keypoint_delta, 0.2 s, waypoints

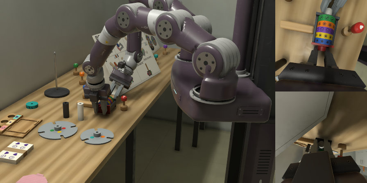R -101 616 1500, -43 73 -53, 90 36 -23, 21. L -135 618 1377, 9 95 30, 96 -1 -27, 25. Base. Camera 643, 1 36 93, 100 -2 0

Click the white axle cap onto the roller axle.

R500502495518506494481491503 L501501503477500509525500496 B500500500
